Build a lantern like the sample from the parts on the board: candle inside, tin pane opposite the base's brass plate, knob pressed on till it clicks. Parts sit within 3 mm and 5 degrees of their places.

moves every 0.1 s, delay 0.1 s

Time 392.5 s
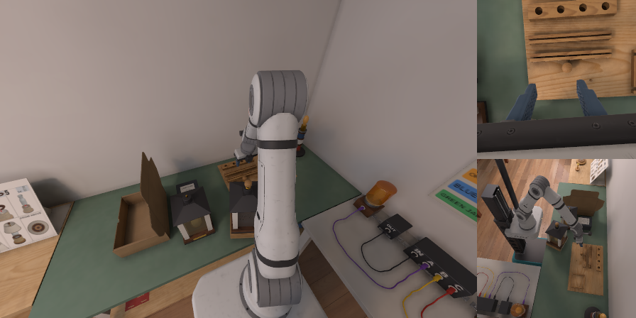C542 R505651407487595528591500542056e517532326

R508551508
R505548505
R503539503
R501527501
R500513500
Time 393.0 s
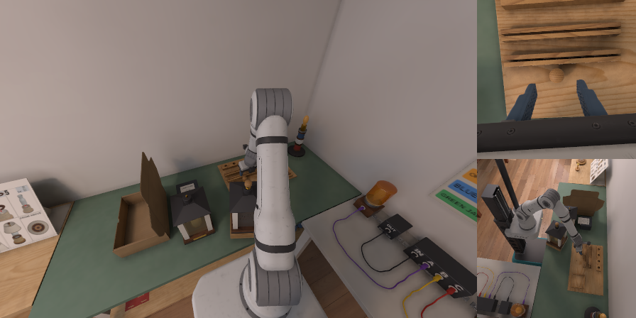C542 R510678413487595528591500542056e519545343

hold
hold
hold
hold
R499508502500499500500
R498516504
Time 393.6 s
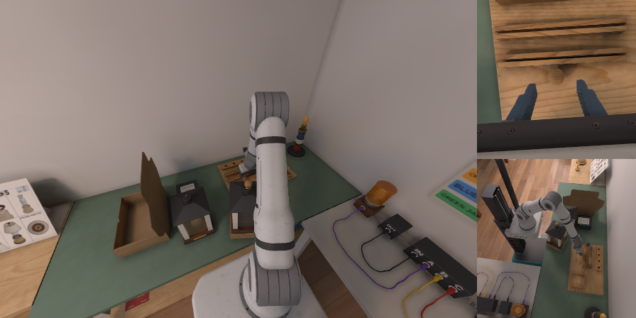C542 R510682413487595528591500542056e519547346

R497524506
R496525507
R497522506
R498517506
R498512504
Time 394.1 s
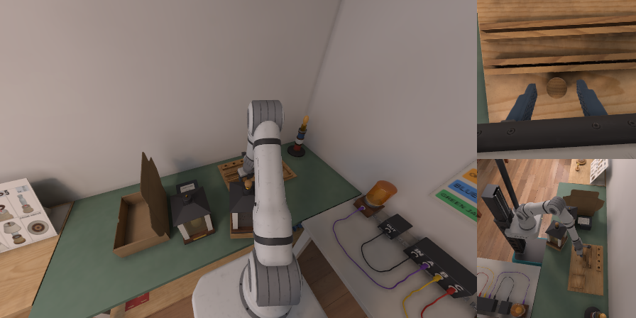C542 R509693416487595528590500543056e518555353

R498509503
R499505502
hold
hold
R500500499500500500460
R500500500500500500460
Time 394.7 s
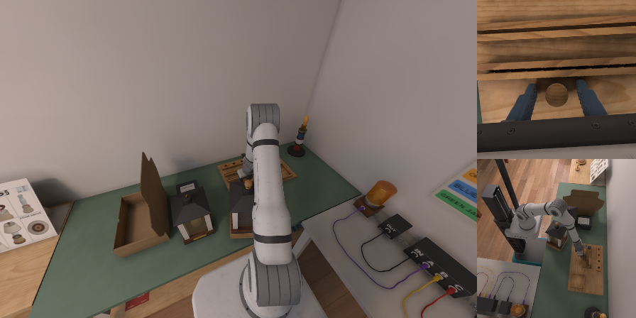C542 R508697417487595528590500543056e517559355

R500500500500500500460
R500500500500500500460
R500500499500500500460
R500500500500500500464
hold
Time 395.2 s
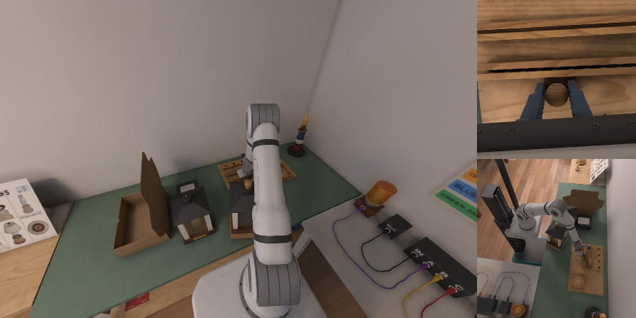C542 R508697417487595528590500543032e517559355

hold
hold
hold
R500492500
R500483499
R500471499
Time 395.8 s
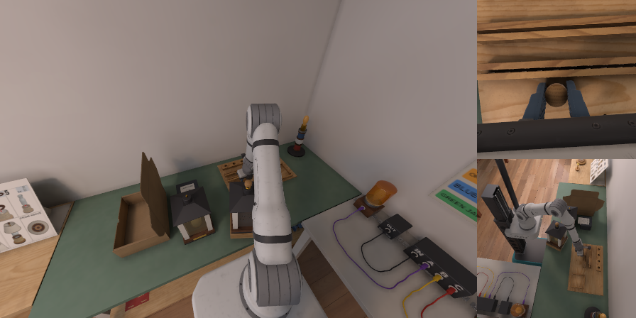C542 R508696417487595528590500543027e517558355

R499463498
R497453496
R495447493500499500500
R492444490500498500500
R489445487499498500500
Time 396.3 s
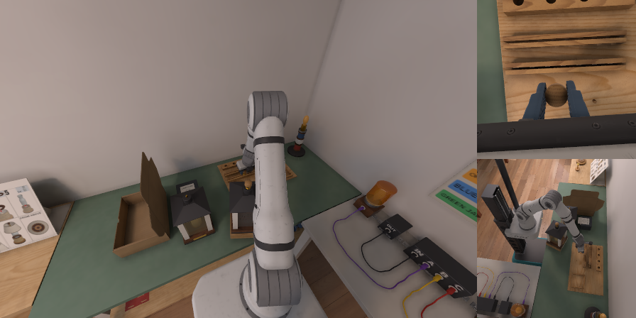C542 R507676415487595529590499543027e517545343

R484448483499497500500
R481450479499497500500
R478454474499496500500
R474457471500495500500
R470463467500495500500
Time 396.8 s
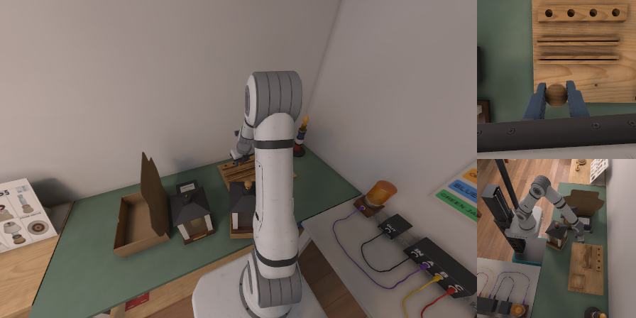C542 R500652407486595527588499547027e515530322

R468468464500495500500
R466474461500494501500
R465478460500493501500
R463483459499493501500
R462486458499493500500
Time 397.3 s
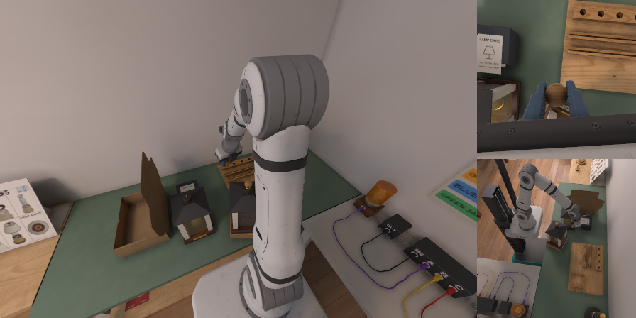C542 R483634388483595527583499556027e513521301

R462488457500493500500
R462489457500493500500
R462491456499493501500
R461493457499493501500
R461495457499493501500
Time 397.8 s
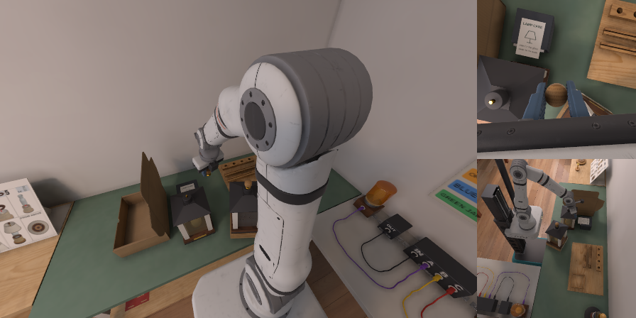C542 R463627366481595524576499565027e514518286

R462497458500494500500
R468503465500495500500
R476508473499496501500
R486514485499497501500
R494517494
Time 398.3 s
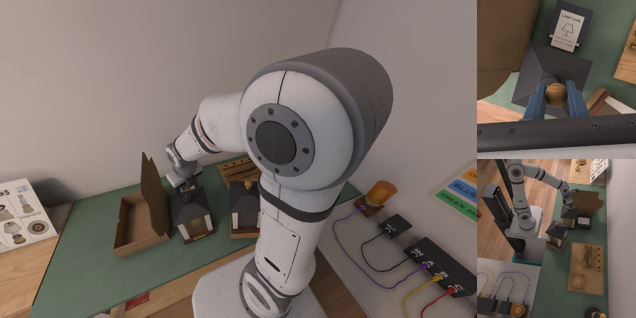C542 R447627347478595523569499572027e514518281

R498512499
hold
hold
hold
R500503501
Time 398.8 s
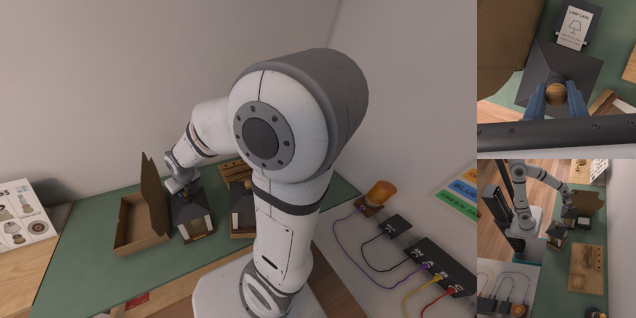C542 R445632345478595522568499573027e511518282

R499507501
R499508501
R500507500
R501507500
R501507500
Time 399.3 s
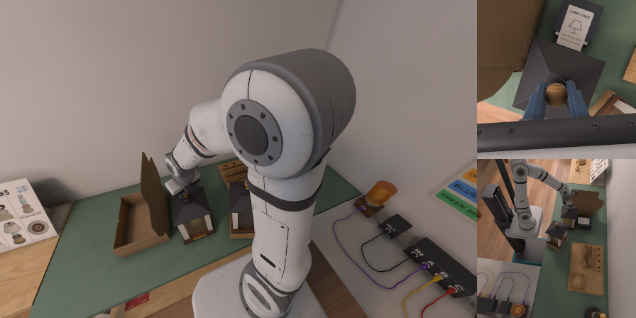C542 R445635346478595522568499573027e510518284

R500508500
R500508500
R500509500
R500512500499500500500
hold
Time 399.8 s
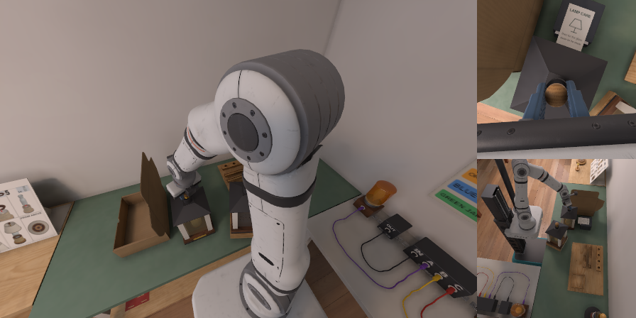C542 R445637346477595522568499573027e508519286

hold
hold
R501507500
R500502500
R500498500
R500495500
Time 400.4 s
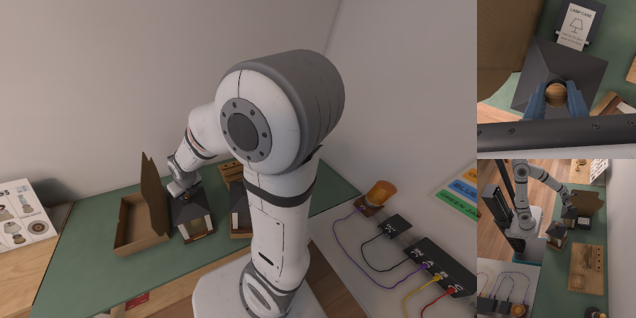C542 R445637346477595522568500573027e508519286

R500494500
hold
R500498500
hold
hold
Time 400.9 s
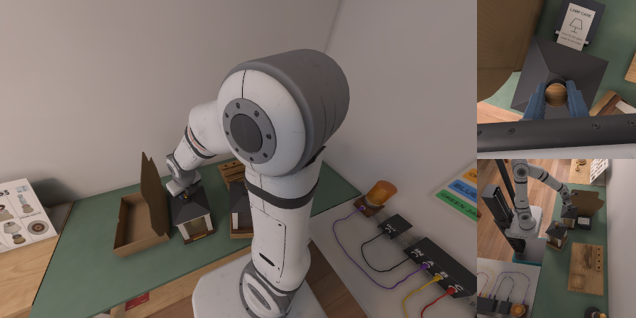C542 R445636345477595521568500573027e509518285

R501501500
R501502500
R501503499
R500503499
hold
hold
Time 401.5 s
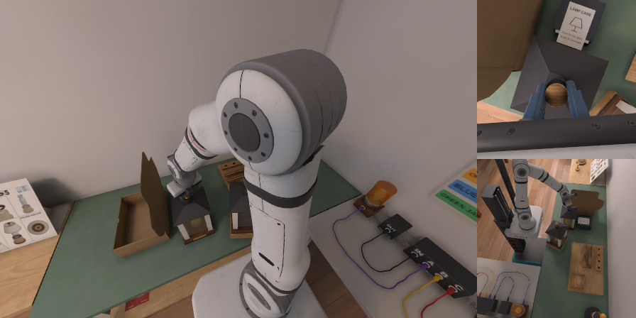C542 R445637345477595521568500573027e508518285

hold
R500500500500500500529
hold
hold
hold
hold
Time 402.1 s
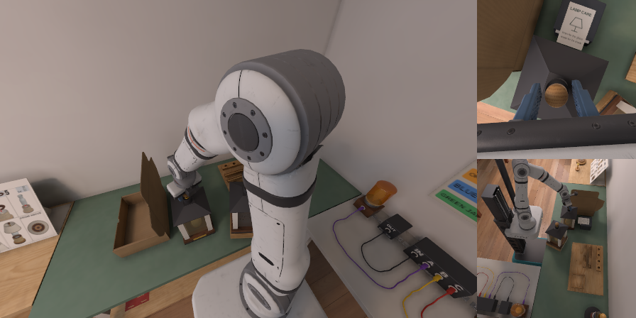C542 R445637345477595521568500573043e508519285

hold
R501499500
R502493498
R504486497
R504481496
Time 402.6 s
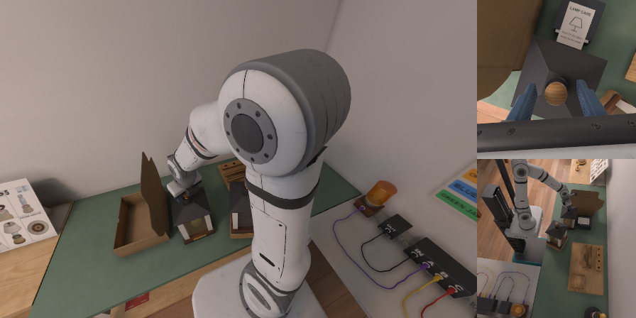C542 R446636345477595521568500573056e509518285

R505480495
R505475495
R507469494
R507464494
R506463494
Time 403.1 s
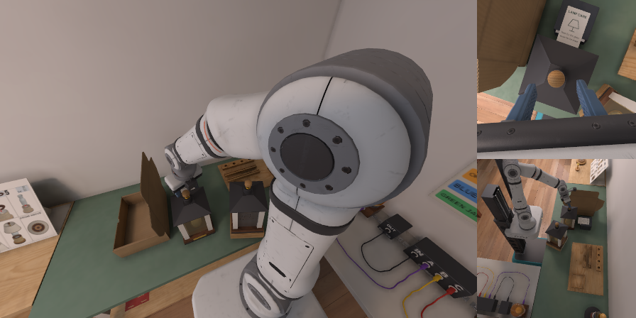C542 R449623342477595521568500573056e518517276

R505469495
R504478496
R502489499
R500496500
hold
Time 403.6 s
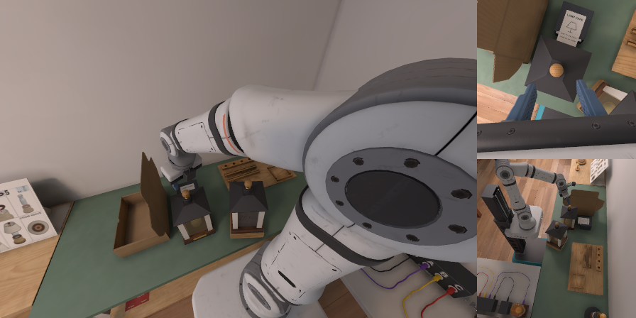C542 R450611341477595521568500573056e526517269

hold
hold
hold
hold
hold
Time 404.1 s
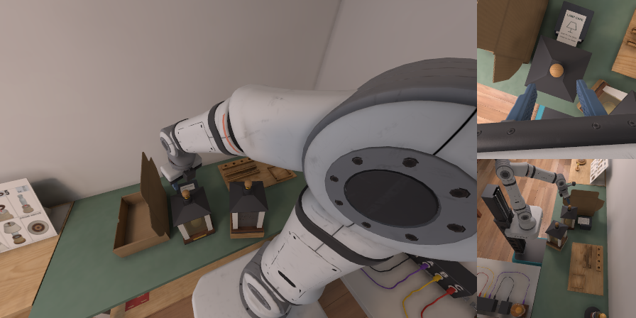C542 R450611340477595521568500573056e526517269

hold
hold
hold
hold
hold
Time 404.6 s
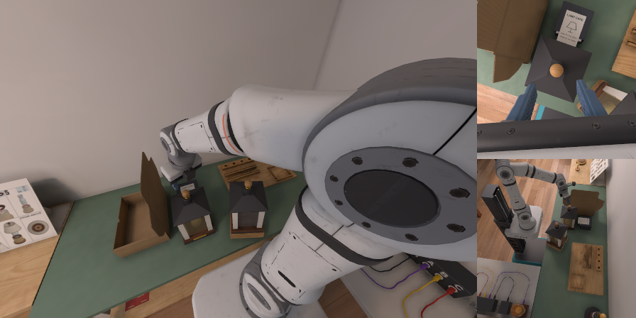C542 R450611340477595521568500573056e526517269

done
